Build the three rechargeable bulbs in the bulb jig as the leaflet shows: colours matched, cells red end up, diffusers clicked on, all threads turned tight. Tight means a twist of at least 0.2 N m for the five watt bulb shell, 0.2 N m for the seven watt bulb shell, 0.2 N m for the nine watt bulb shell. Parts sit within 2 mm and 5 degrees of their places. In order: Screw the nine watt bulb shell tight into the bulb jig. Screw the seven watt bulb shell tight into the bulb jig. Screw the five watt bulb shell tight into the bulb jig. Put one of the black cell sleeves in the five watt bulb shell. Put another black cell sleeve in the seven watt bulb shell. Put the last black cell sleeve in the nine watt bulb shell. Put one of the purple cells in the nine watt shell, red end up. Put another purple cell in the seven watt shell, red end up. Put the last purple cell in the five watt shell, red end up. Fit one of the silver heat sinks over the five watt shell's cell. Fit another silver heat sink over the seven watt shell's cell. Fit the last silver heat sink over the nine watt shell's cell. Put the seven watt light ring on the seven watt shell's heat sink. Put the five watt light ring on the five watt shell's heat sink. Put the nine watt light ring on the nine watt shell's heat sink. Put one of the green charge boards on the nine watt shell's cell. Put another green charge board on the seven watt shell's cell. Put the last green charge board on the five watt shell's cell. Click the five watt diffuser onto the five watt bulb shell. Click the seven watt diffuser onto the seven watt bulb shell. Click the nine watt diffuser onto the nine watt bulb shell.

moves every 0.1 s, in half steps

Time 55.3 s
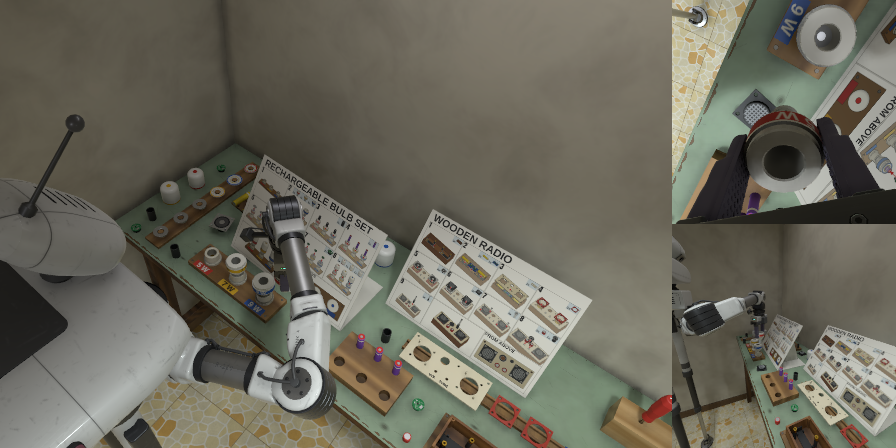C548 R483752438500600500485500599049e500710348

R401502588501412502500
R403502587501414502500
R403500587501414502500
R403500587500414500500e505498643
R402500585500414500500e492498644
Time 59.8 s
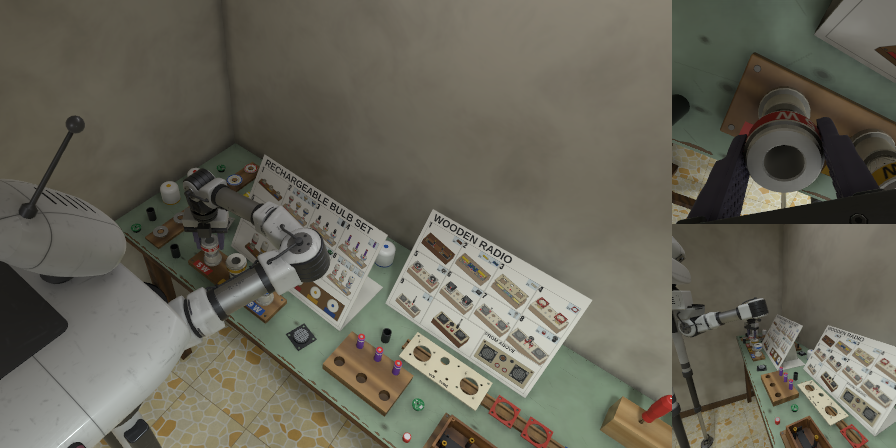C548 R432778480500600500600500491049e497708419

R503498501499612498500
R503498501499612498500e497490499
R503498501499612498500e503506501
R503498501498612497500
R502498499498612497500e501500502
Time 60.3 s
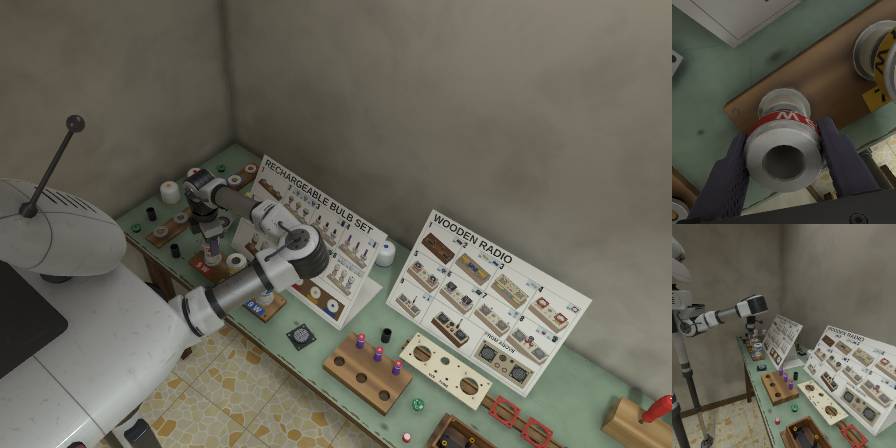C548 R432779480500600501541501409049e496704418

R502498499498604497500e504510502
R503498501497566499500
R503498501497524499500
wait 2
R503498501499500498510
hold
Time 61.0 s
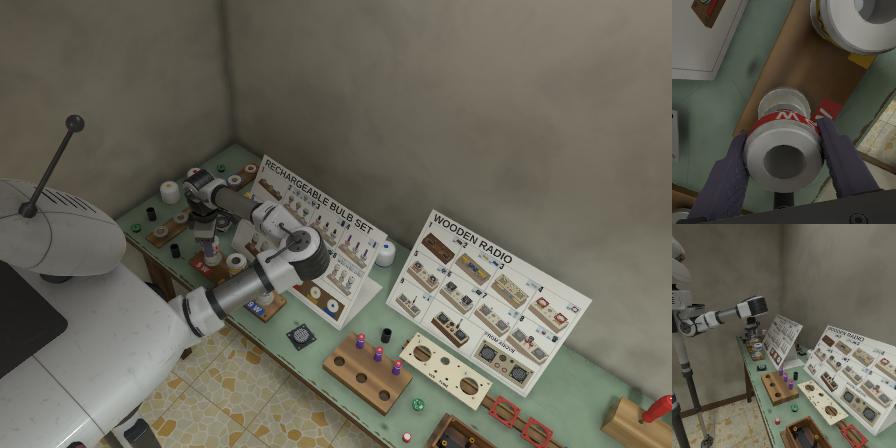C548 R432779480500600501502501400049e497706418

hold
hold
hold
hold
R499500498498492501500
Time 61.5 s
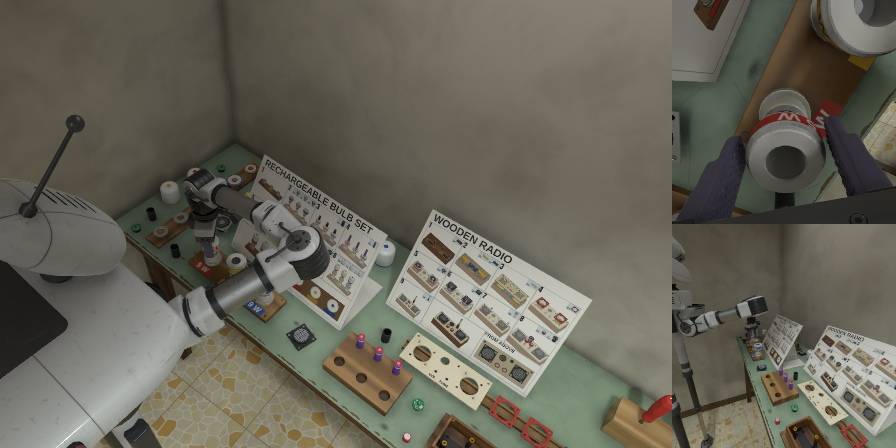C548 R432778480500600500503500400059e497705419

R499500498498452501500
R500500500500410500500
R498500501501392502500
R498502501501390502500
R500502500500388500500
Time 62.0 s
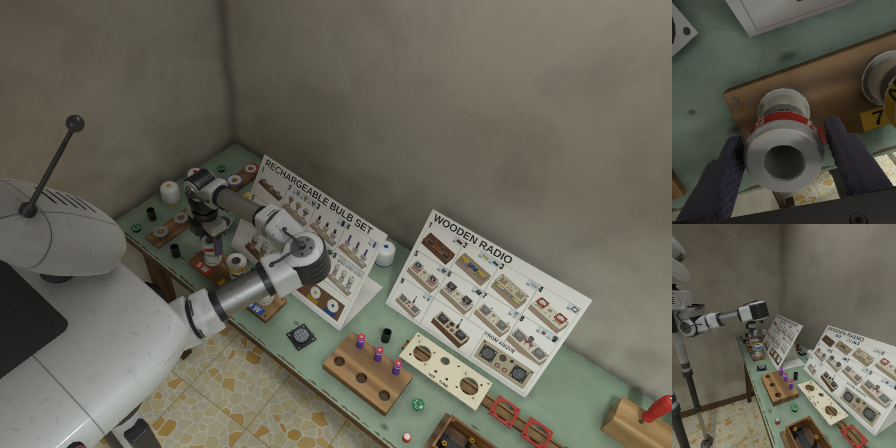C548 R432778480500600500578500437059e498711419

R500500500500388500500e505528504
R500498500500388500500
R500500500500388500500
R498500501501388502500
R500500500501388502500
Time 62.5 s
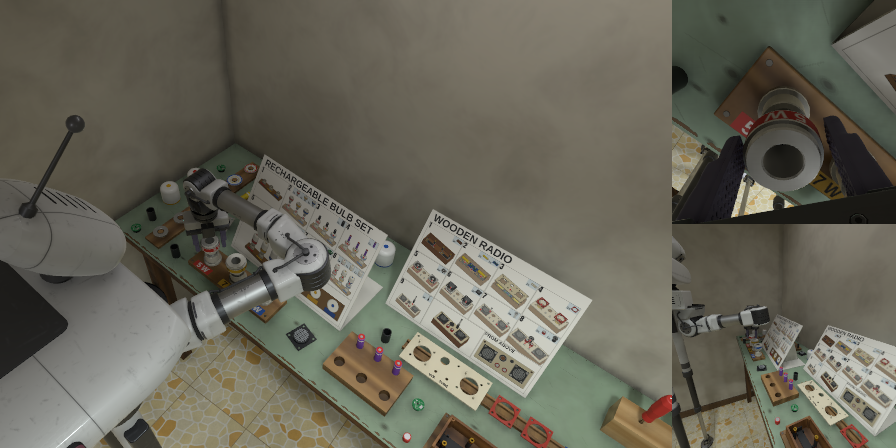C548 R432778480500600500593500537059e499717420

R500500500500388500500e504526502
R499500498500390500500
R498502501500390500500
R500500500500388500500
R500500500498388501500
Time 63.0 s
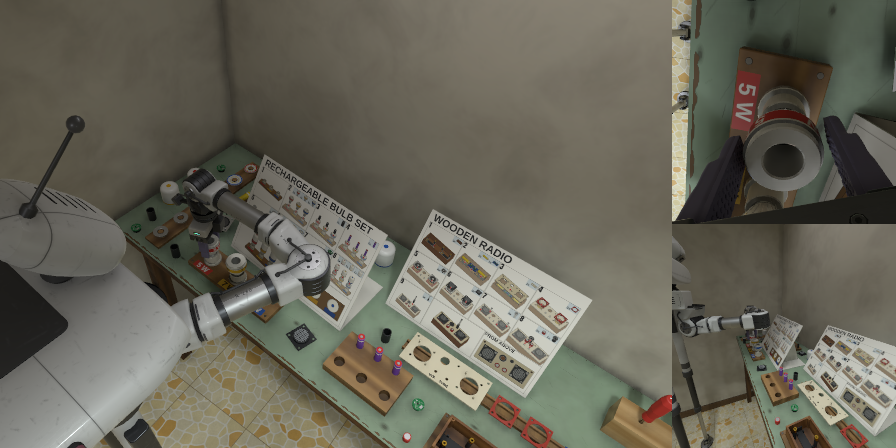C548 R432778480500600500514500599059e500723421

R500500500498388501500
R498500501501388502500
R497500499501388502500e501522502
R499500498500388500500
R500500500500388500500
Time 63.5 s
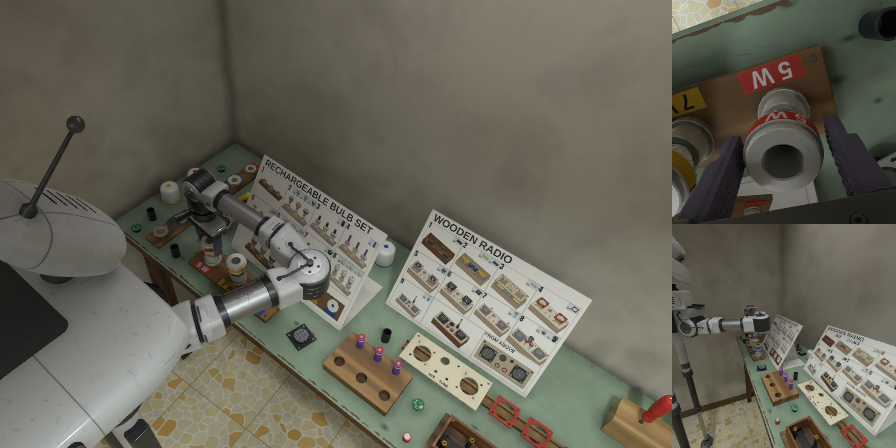C548 R432778480500600500420500561059e500727421

R500500500500388500500
R500500500500390500500
R500500500500390500500
R500500500500396500460e499516503
R500500500500434500460
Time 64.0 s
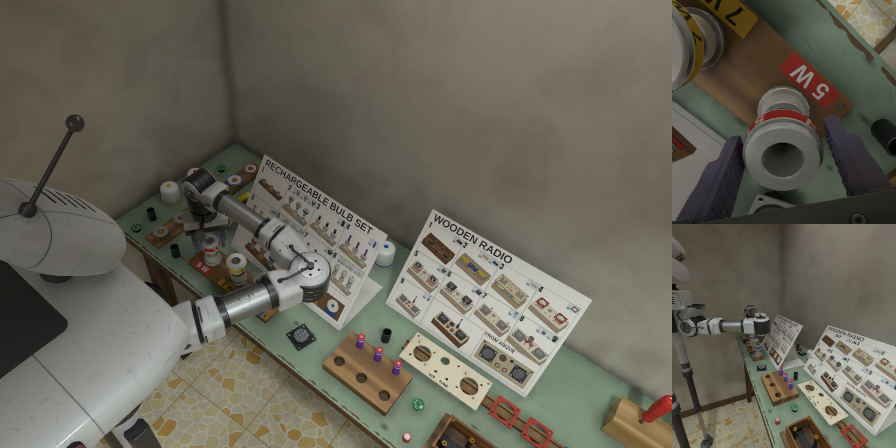C548 R432778480500600500405500467059e500730421

R498500501500476500460
hold
R497500499500500500490
R497500499500502500490
R499500498500502500490
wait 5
R497502499500546500500
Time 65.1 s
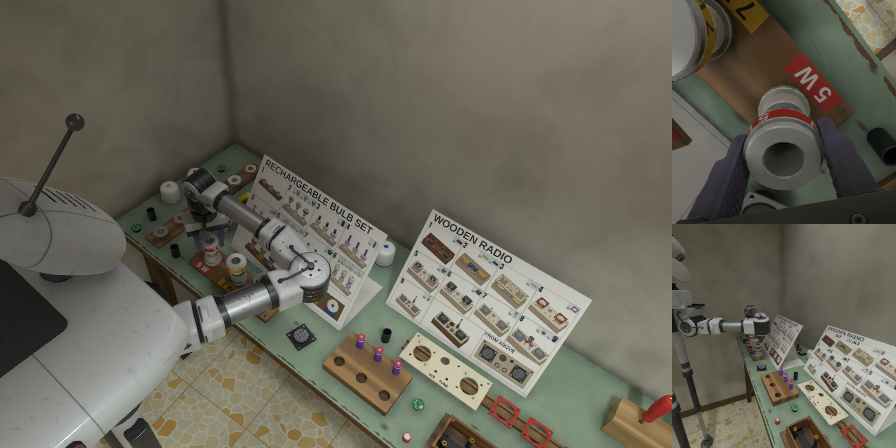C548 R432778480500600500407500463049e500731422

R497502499500594500500
R497502499500612500500
R499502498500614500500
R499502498500614500500
R497502499500614500500
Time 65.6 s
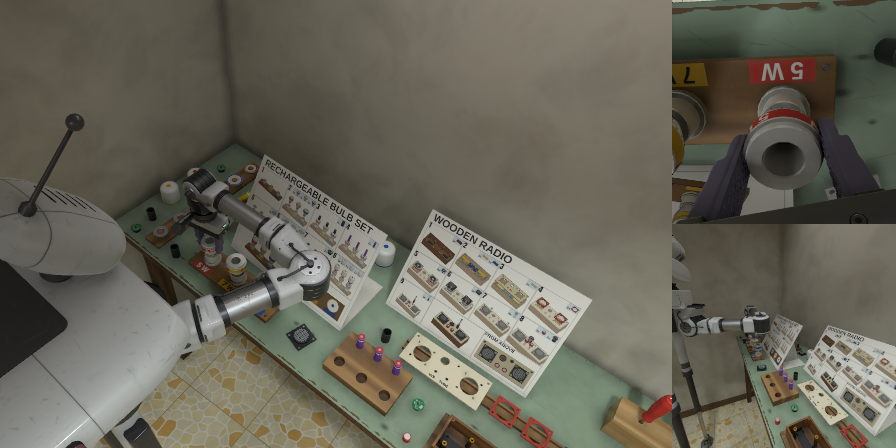C548 R432778480500600500417500556049e500728421

R497502499499614498500
R497502499499614498500
R497502499499614498500
R497502499500614500500
R497502499500614500500e497492502
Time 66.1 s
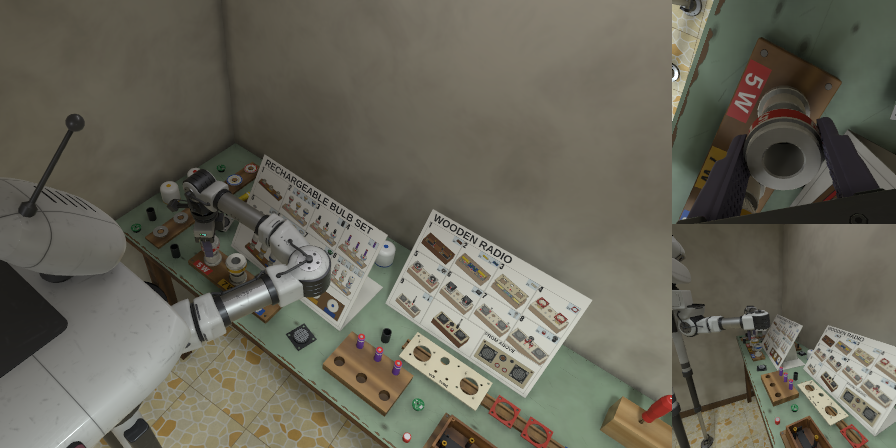C548 R432779480500600501508499600049e500723420

R498502501498614501500
R498502501500614500500
R498502501500614500500
R498502501500614500500
R498502501500614500500
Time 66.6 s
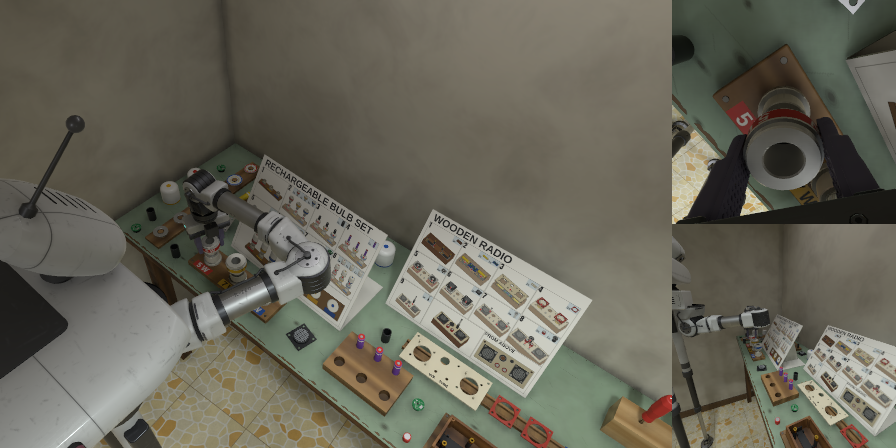C548 R432779480500600500591500543049e499719420

R498502501500614500500
R498502501500614500500
R500502500500614500500
R500502500500614500500
R500502500499612498500
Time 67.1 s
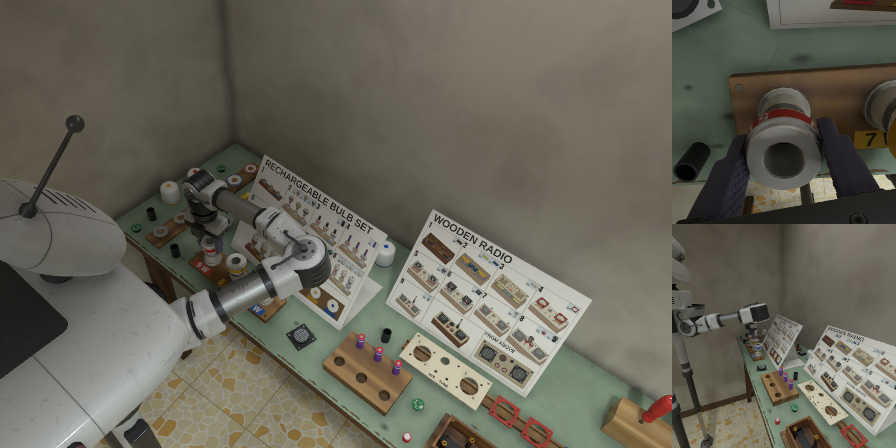C548 R432779480500600501581500442049e498713419

R500502500499612498500
R500502500500612500500e495480499
R500502500499604498500
R500502500497566499500
hold
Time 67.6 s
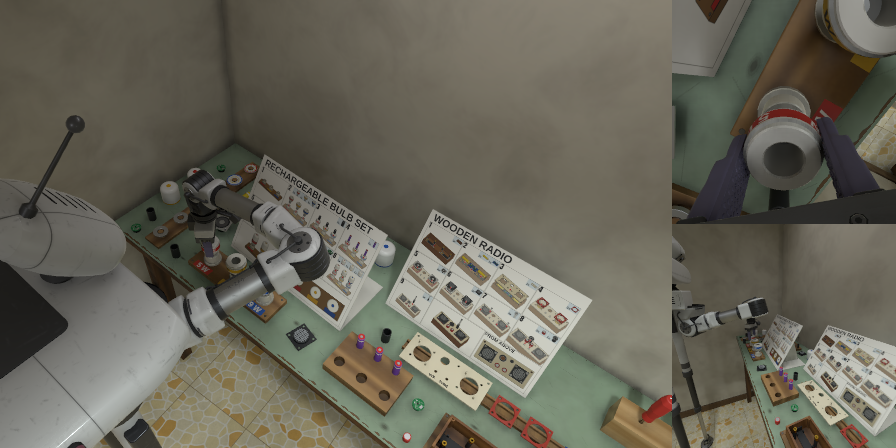C548 R432779480500600501504501400049e497707419

hold
R500500500498500501500
R500500500498500501510
hold
hold
hold
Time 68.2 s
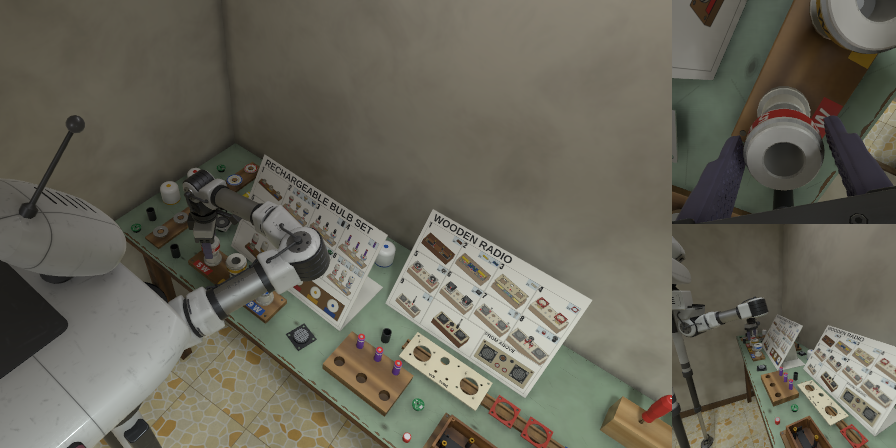C548 R432779480500600500502500400059e497707419

R500500500500492500500
R500500500500454500500
R500500500500414500500
R500500500500396500500
R500500500500392500500
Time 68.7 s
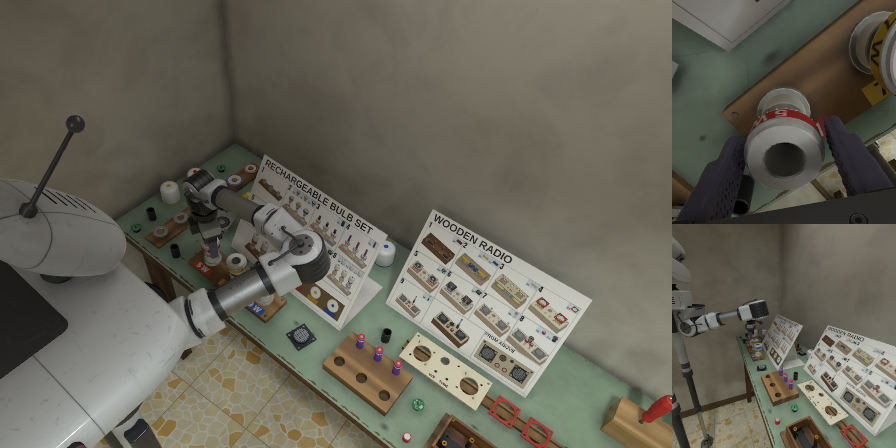C548 R432779480500600500553500415059e498710419

R500500500500390500500e506532503
R500500500500390500500
R500500500499392503500
R500500500501392502500
R500500500500390500500
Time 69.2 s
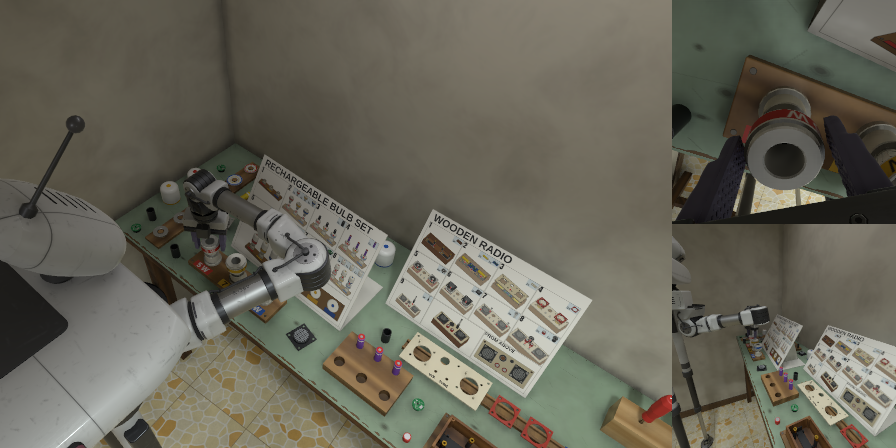C548 R432779480499600500600501492059e499717420

R500500500500390500500
R498500501500392500500
R500500500500392500500
R500500500500392500500e502524503
R500500500501398502460
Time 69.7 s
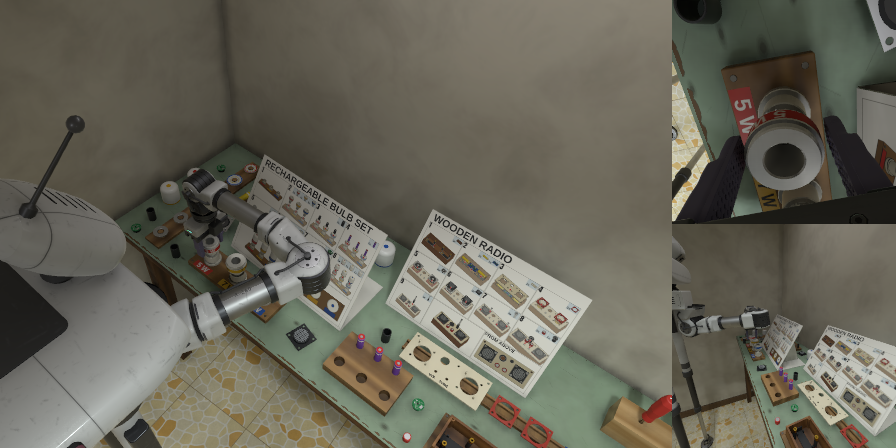C548 R432779480500600500550500587059e500722421

R500500500498436501460
R500500500500478500460
R500500500500498500460
R500502500500500500490
R500502500500500500490
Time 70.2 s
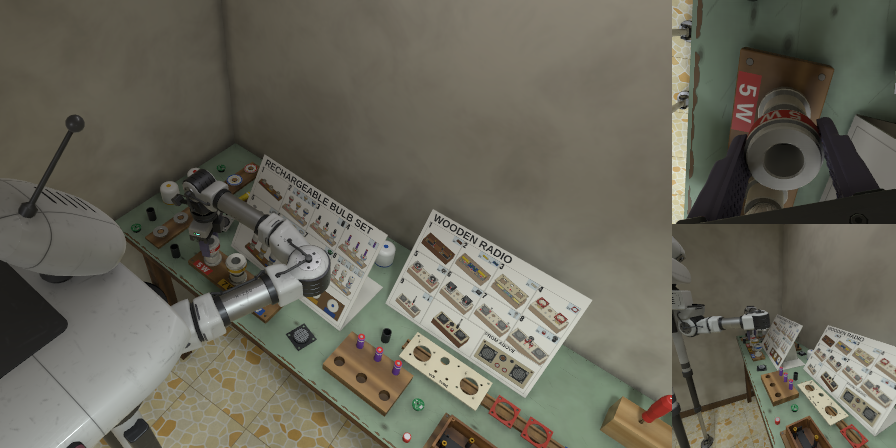C548 R432779480500600500523500597049e500724421

R500502500500500500490
hold
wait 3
R500502500500548500500
R500502500500594500500
R500502500500610500500
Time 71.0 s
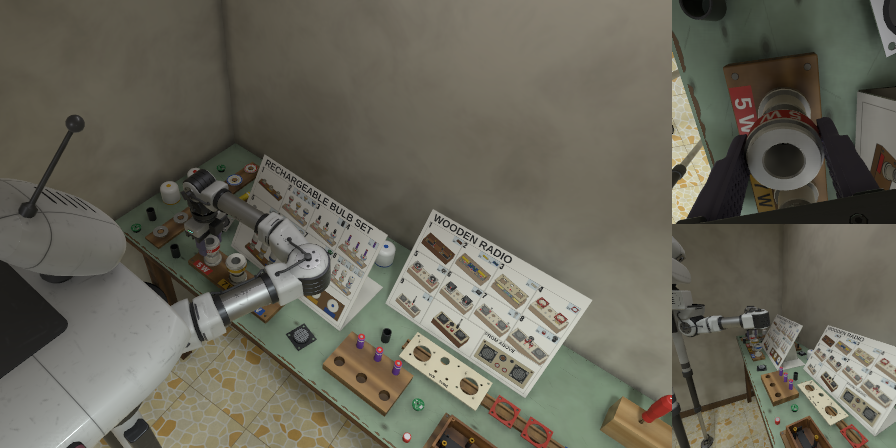C548 R432779480500600500563500578049e500722420

R500502500499610498500
R500502500499610498500
R500502500499612498500
R500502500499612498500
R499502498499610498500e497484499
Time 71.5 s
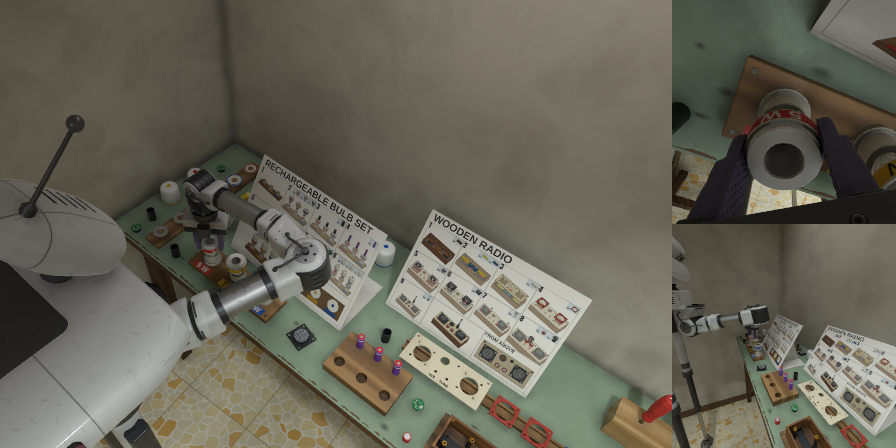C548 R432779480499600500599501484049e499716420

R499502498499610498500
R499502498499608498500
R499502498499594498500
R499502498499578498500
R499502498497572499500
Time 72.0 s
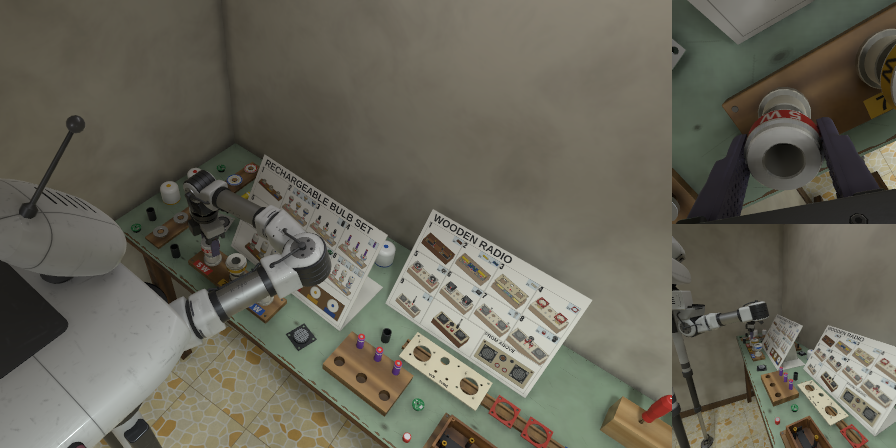C548 R432779480500600501551501414049e498711419

R499502498497572499500
R499502498497572499500
R501502502499570498490e498492501
R503500501499546498490
R500500500500520500490
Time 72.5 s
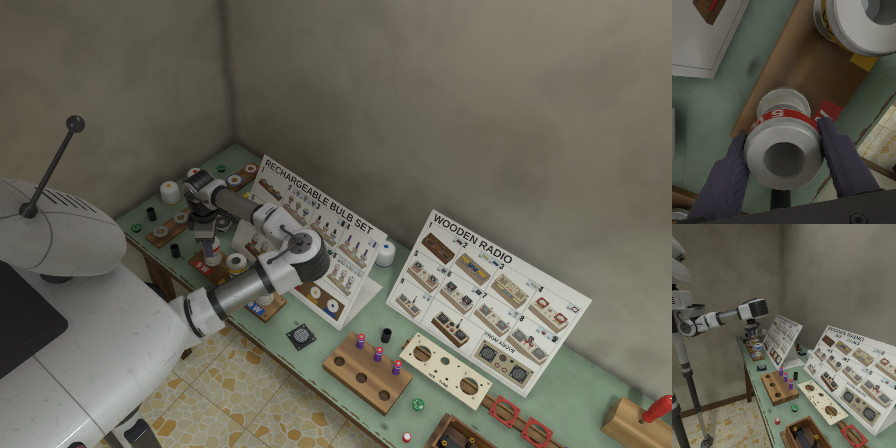C548 R432779480500600500504500400050e497708419

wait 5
R500500500500504500511
hold
hold
hold
hold
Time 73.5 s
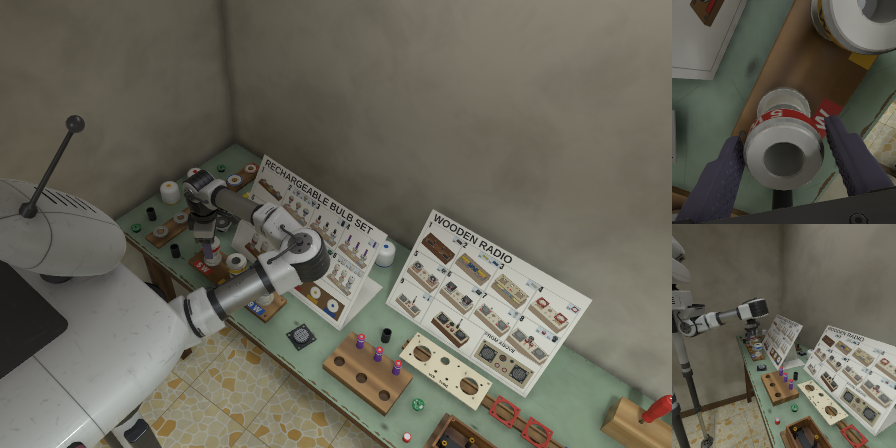C548 R432779480500600500503500400060e497708419

hold
hold
hold
R500486500
R500470500500498500477
R499446503500490500500
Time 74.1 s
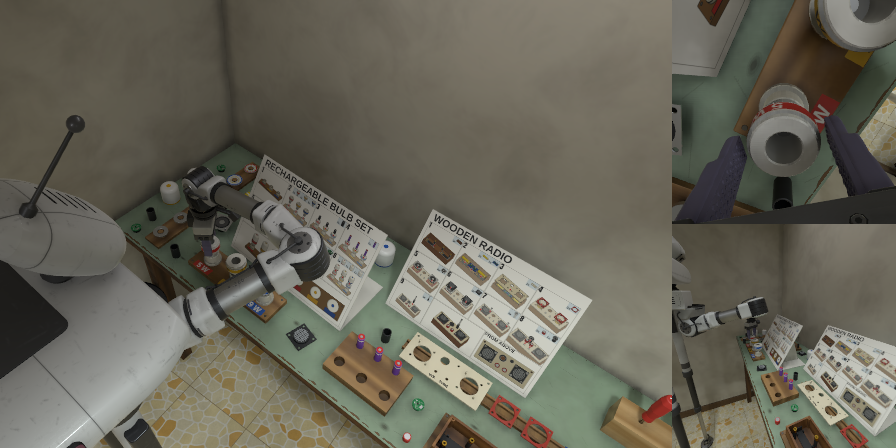C548 R432775480500600500504500400060e497707419

R493430509500478500500
R474438522500462500500
R451458538498450501500
R429480558500438500500
R413494569500428500500
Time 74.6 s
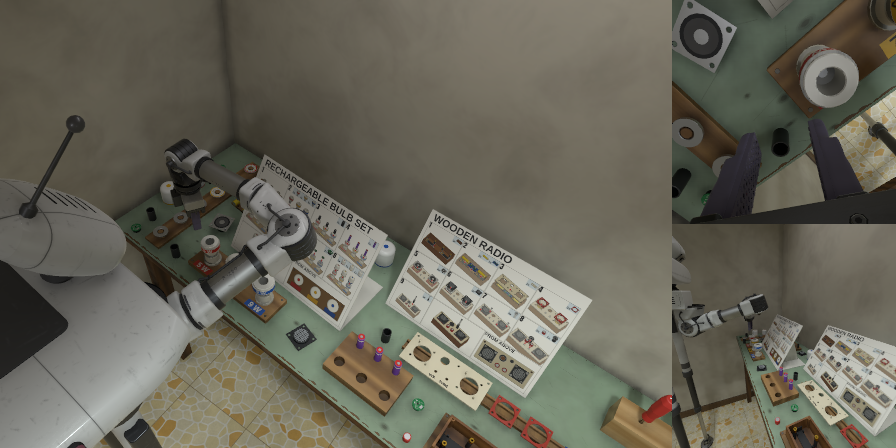C548 R419762490500600500547500412037e490703429

R405500574500424500500
R403502575500424500500
R403502575502422499500
R404504577502422499500
R406516573501424502500
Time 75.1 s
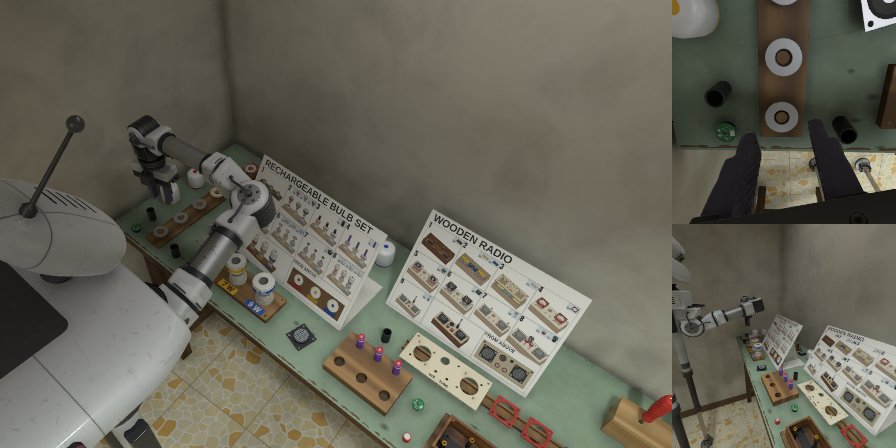C548 R393763511500600499594500466037e467709454

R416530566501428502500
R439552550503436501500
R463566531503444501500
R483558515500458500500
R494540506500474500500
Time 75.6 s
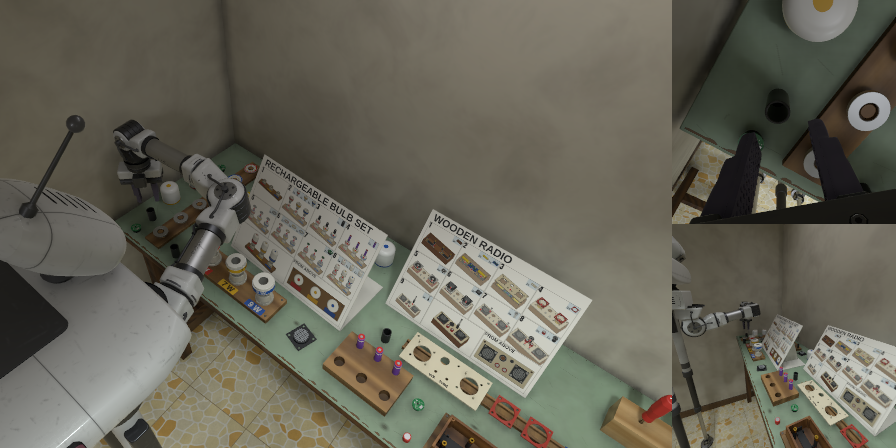C548 R380776520500600499599500517037e451719465

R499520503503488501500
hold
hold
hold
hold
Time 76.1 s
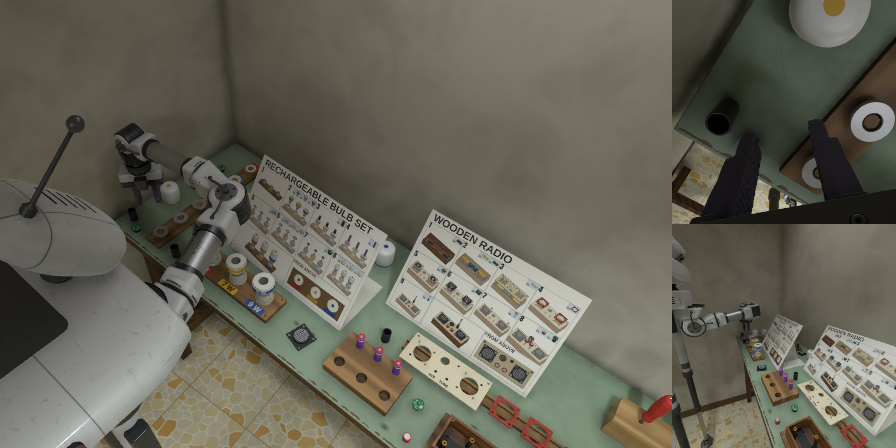C548 R380778520500600500598500520037e452720465

R500488500497528499500
R500476500493558500500
R500466500491580501500e490492503
R500462500489592502500e496490500
R497460499490596503500e500478496
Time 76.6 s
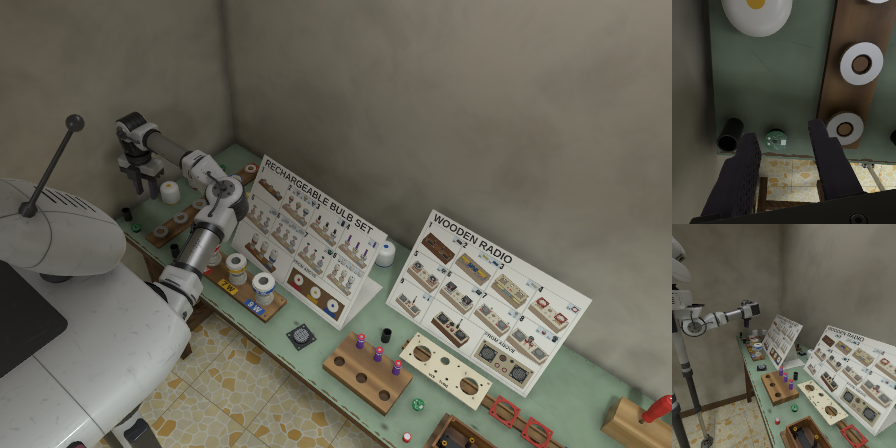C548 R380770520496600493590500457037e450717465

R493462500491598505500e505476493
R481466499492600507500e507480491
R472474500494598510500e509482492
R465484500495598512500e510488494
R461494497497596511500
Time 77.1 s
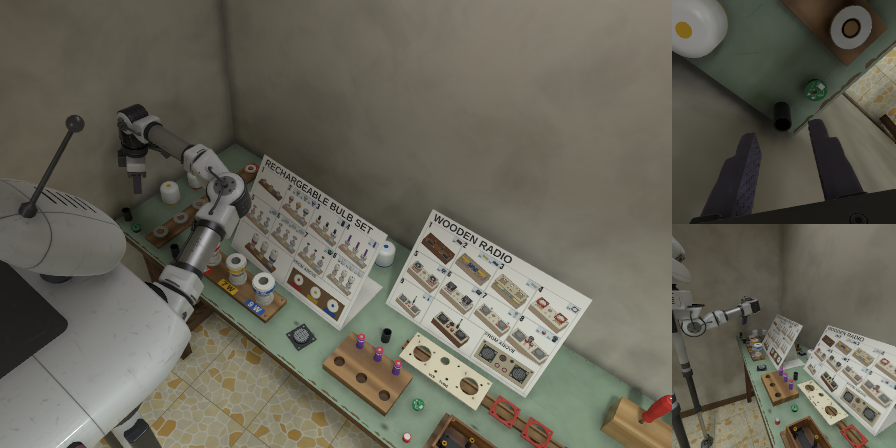C548 R374763520482598497519500402037e452712463

R459508496498576508500
R461522497500554507500
R471548498500530504500
R483564498
R493558500
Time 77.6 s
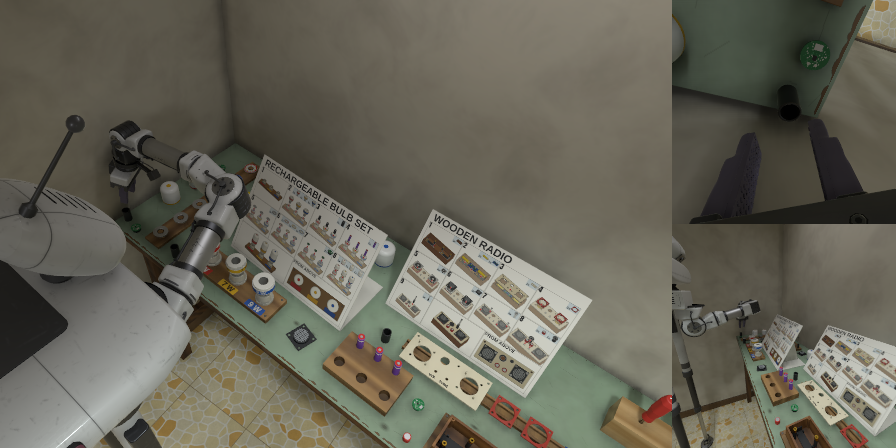C548 R366774520478597503485500401037e451714464

R497540499
R502518499
R502504499
hold
R500500500
R498502501
R493508500
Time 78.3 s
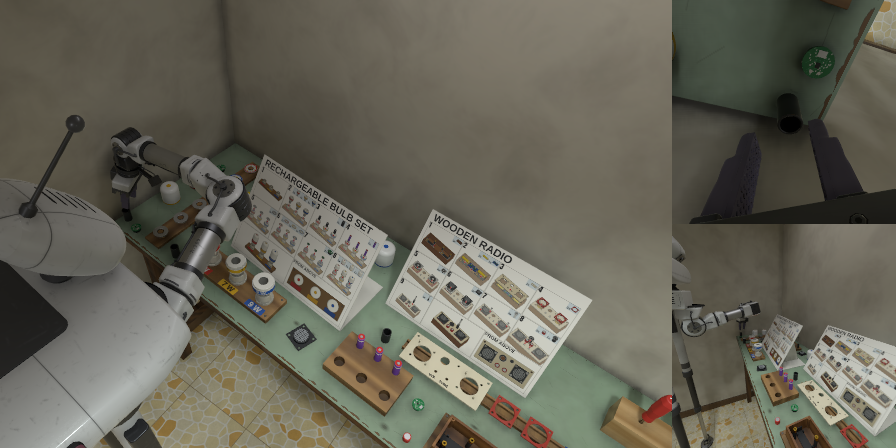C548 R366777519478597503485500401037e452716464

R486518499
R480532498
R477542497
R485538497
R496528500
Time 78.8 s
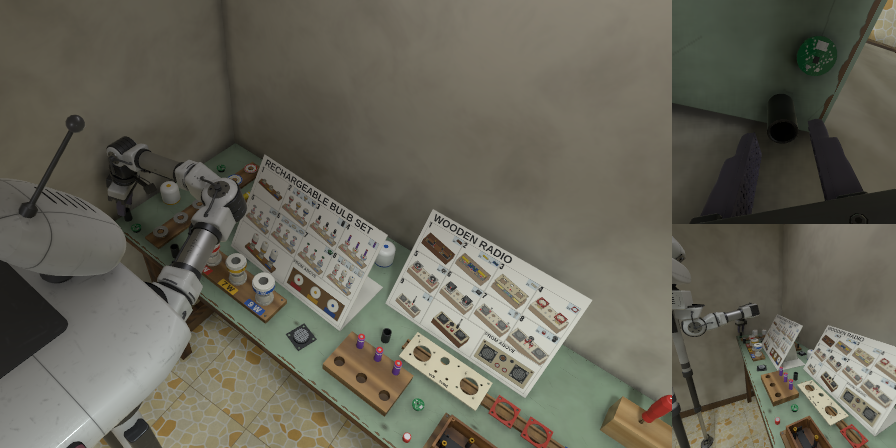C548 R361786519478597503485500401037e448720466

R500514500
R500504500
hold
R500500500500500500463
hold
hold
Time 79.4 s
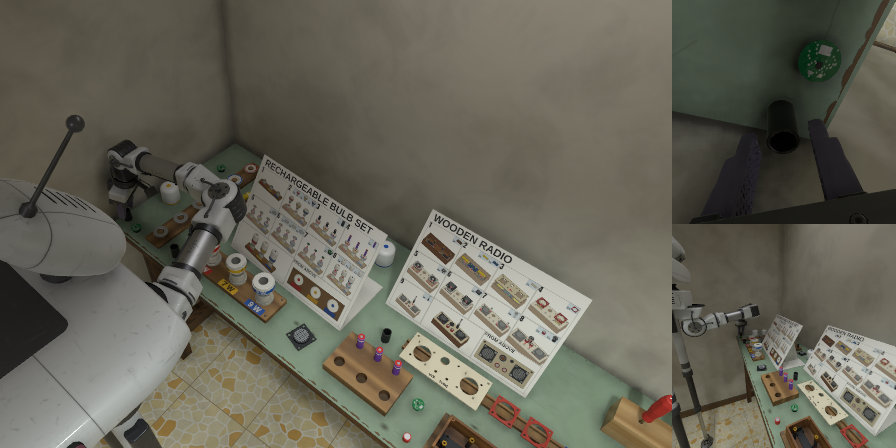C548 R361788519478597503485500401030e448721466

hold
hold
hold
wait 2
R500486500
R500470500
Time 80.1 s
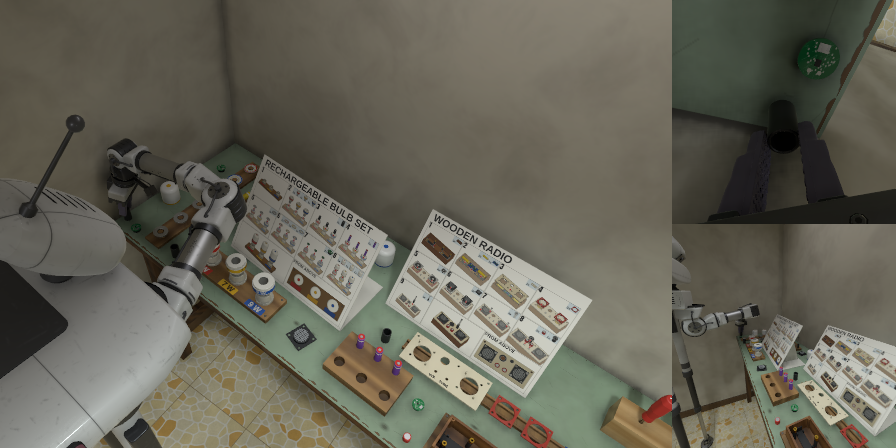C548 R361785519478597503485500401023e448720466

R502444499
R510420497
R525402488
R542398477
R563412465e560458460
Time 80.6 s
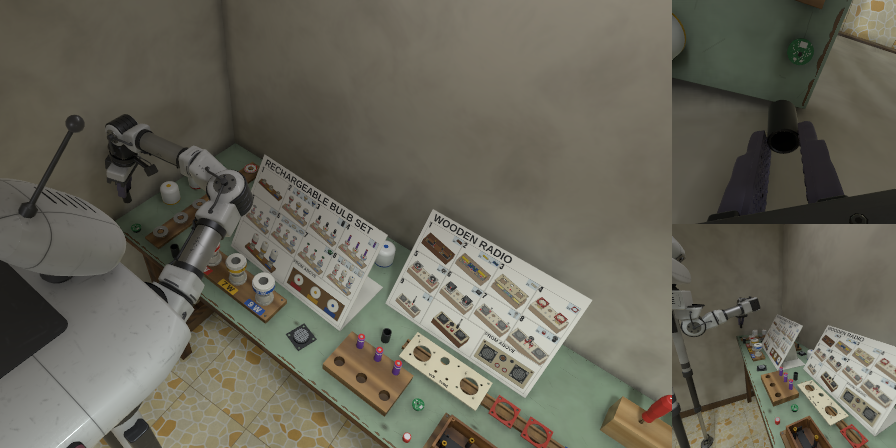C548 R368762515478597504485501401023e453709462

R579432453e576470451
R594458447e588480441
R603478442e592488432
R605492438e593498425
R605500438498500501500
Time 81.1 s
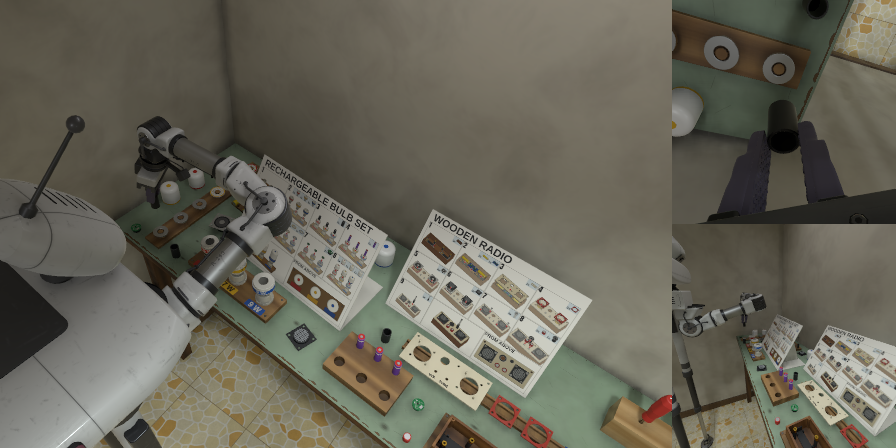C548 R395754500478597504485501401023e476704445

R606502440
R606500440
R604500439e568516407
R598502442e560522409
R581510452
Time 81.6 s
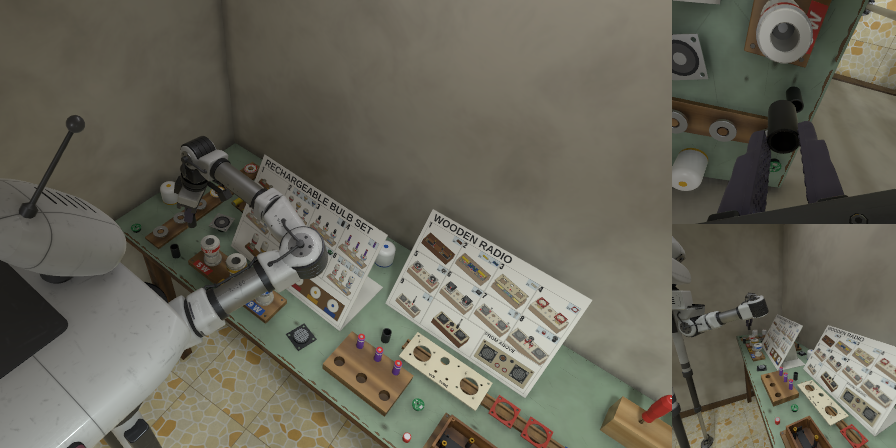C548 R422754484478597504485501401023e497707420

R562520464
R536526479
R514528492
R503518498
hold
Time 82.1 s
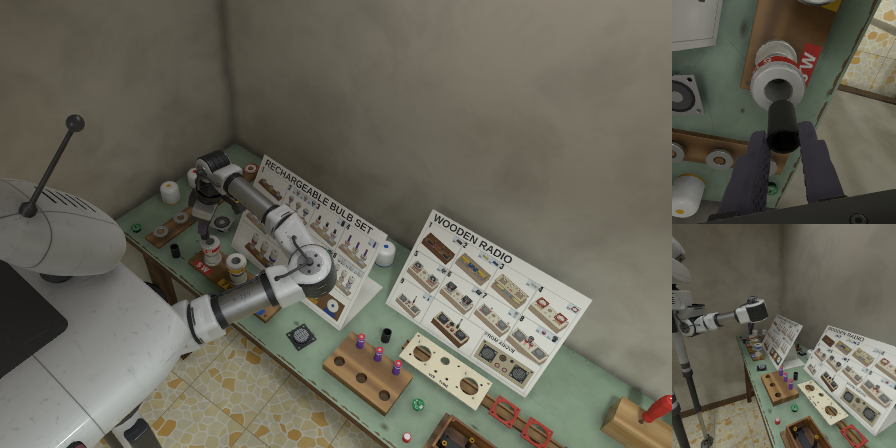C548 R429760480478597503485500401023e501711411

hold
hold
R509508499
R515516498
R513520499
R506522499
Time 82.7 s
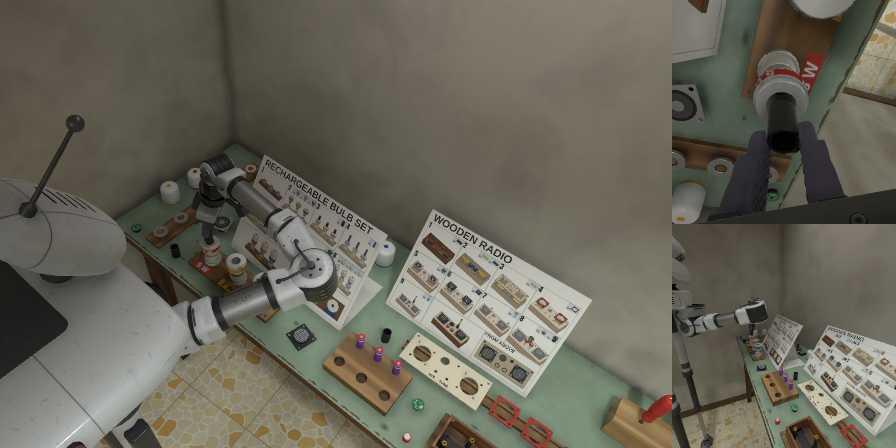C548 R431763480478597504485500401023e502712409

R502528499
R500534500
R500534500
R500528500
R500516500
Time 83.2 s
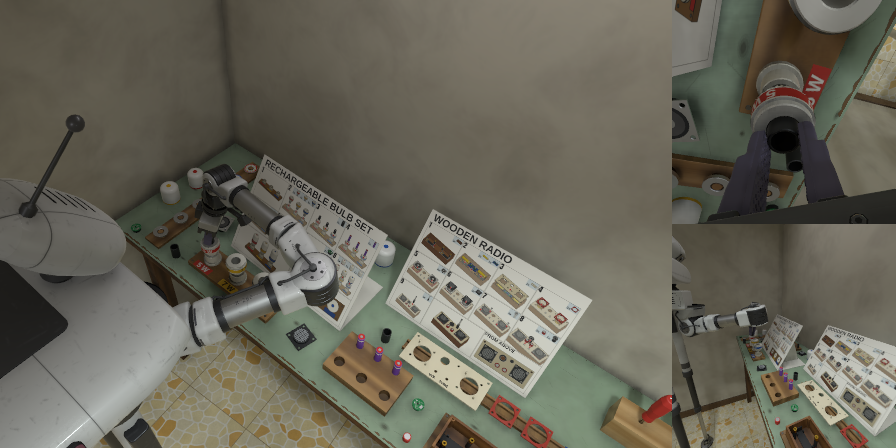C548 R432771480478597503485500401023e503716409

hold
hold
R500500500500500500510
hold
hold
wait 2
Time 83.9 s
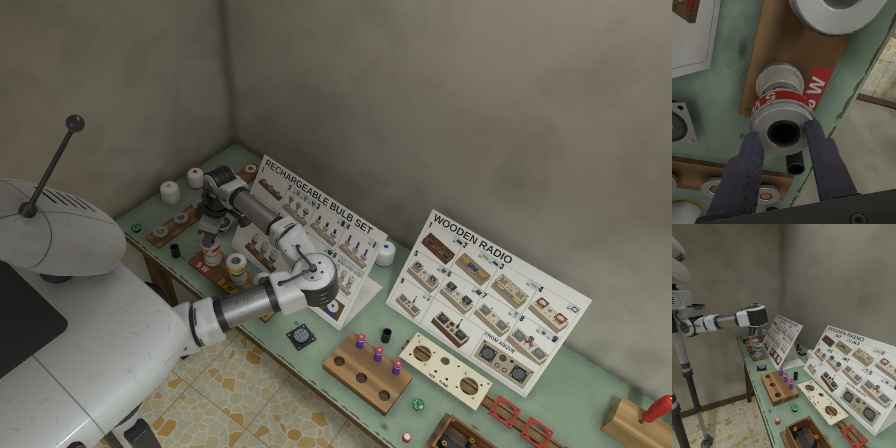C548 R432771480478597504485500401033e503716409

hold
R500488500500498500504e499504503
R498476501499496498500
R486464504499492494500
R467460508499486491500
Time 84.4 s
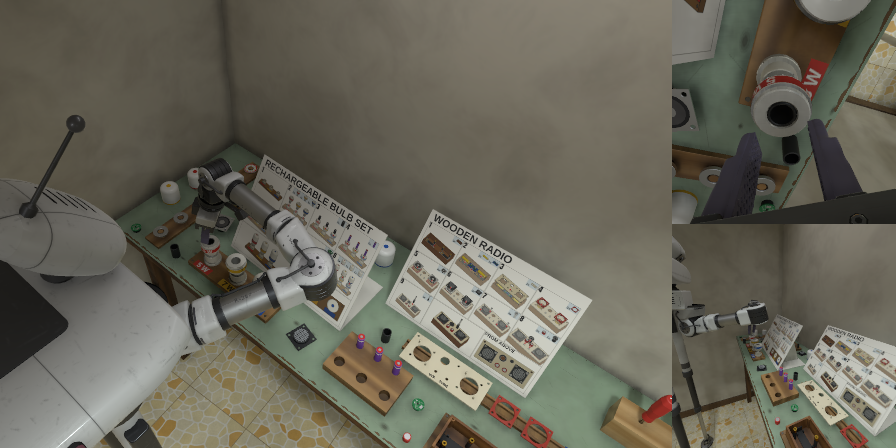C548 R429765481481598502490500401037e502714411

R439472515500480488500
R418492518498478485500
R410516520500478484500
R416534519501476486500
R440552512502478487500
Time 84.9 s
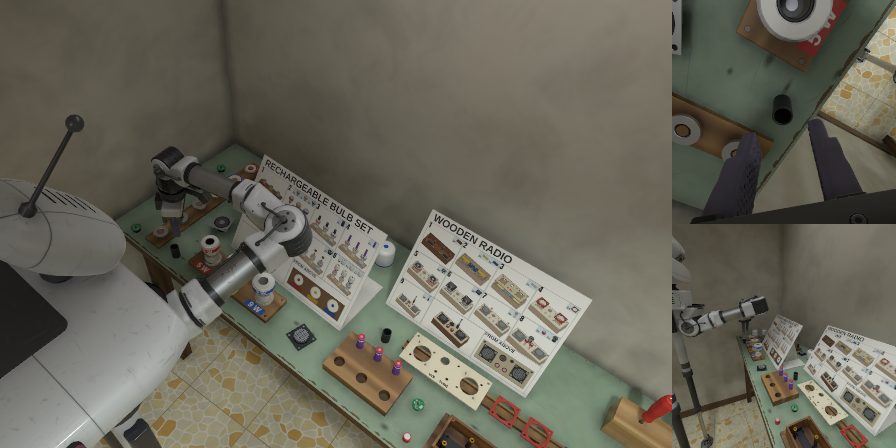C548 R408768485494600499511500401037e488706434

R465562507503482489500
R483552503502486492500
R495532499501490495500
R499514498
R500504500
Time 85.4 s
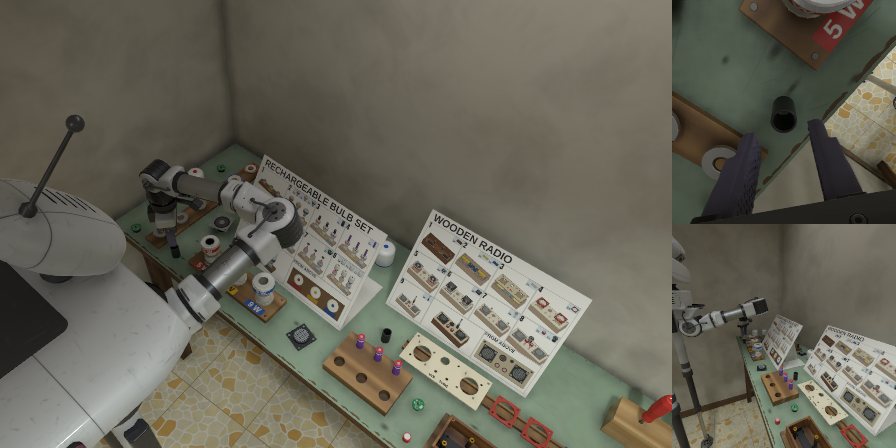C548 R405778486500600500520500402037e482709441

hold
hold
R500508500
R497520499e500514504
R496534500e499524510
R496542500
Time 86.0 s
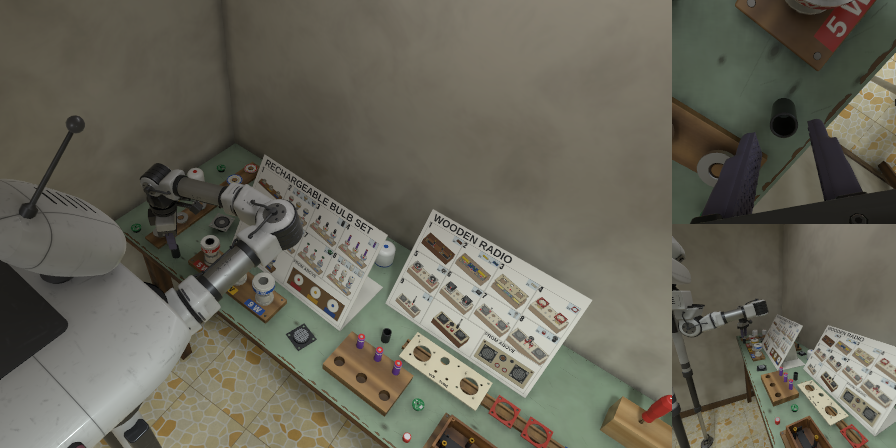C548 R404782486500600500520500402037e482711442

R497538499
R499526498
R500512500
hold
hold
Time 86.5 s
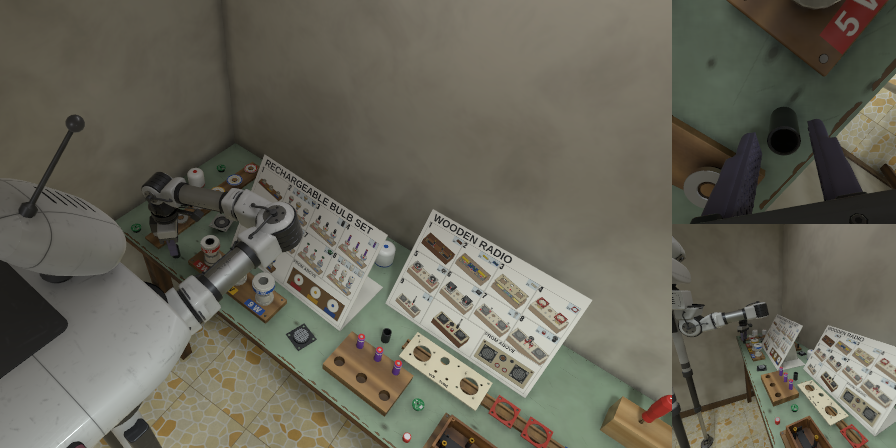C548 R404788486500600500520500402037e482714443

R500500500500500500463
hold
hold
hold
hold
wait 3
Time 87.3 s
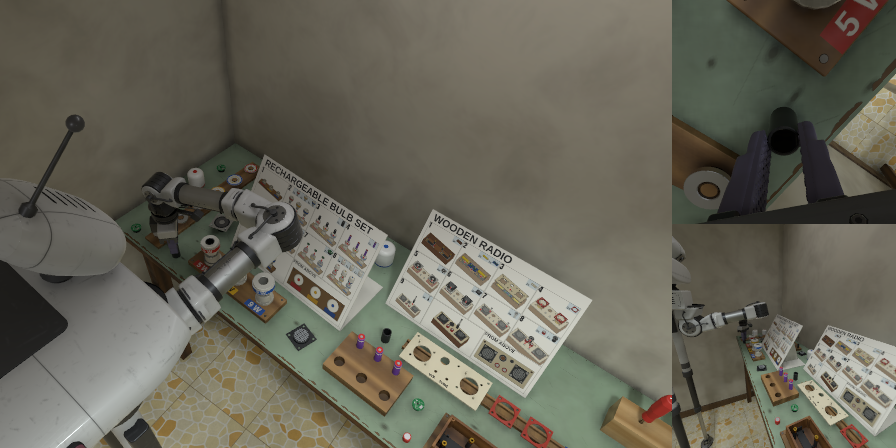C548 R404788486500600500520500402022e482714443

R500486500
R500470500
R503446498500502500500
R508422498500506500500
R523404491500508500500
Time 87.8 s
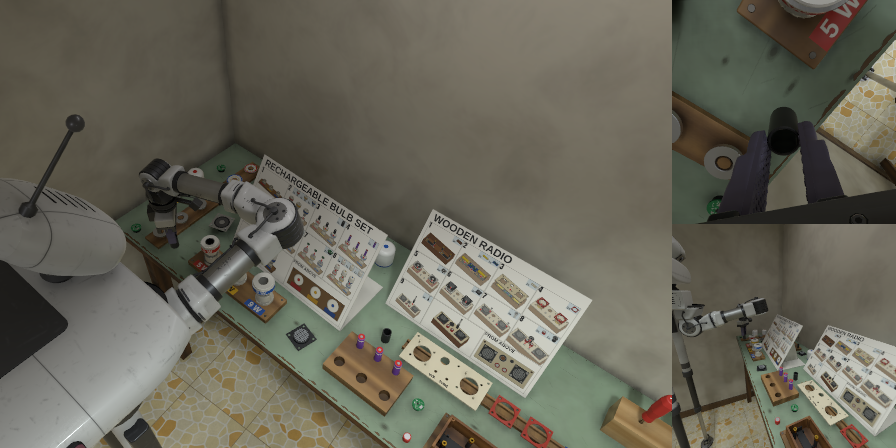C548 R405774485500600501517501401022e483708441

R538398482500508500500
R562412471500508500500e538470434
R581430460497508499500
R595454453497508499500
R602474449498508501500
